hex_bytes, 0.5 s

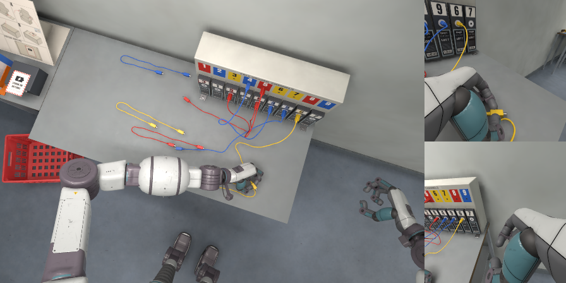R 495 1023 -26, -57 80 18, 38 7 92, 13, tips 24 35 133, 26 82 135, 9 54 92. L 167 1284 16, 42 80 -42, -71 0 -71, 2, tips 25 -39 133, 28 -67 136, 9 -54 81. Base. Camera 1286, -1 99 15, 100 1 0

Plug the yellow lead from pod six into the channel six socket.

800800800800800800E3E8008008008008008008008008008D37F96EA800800800FFF8007F48018008008008007F37F4800800800
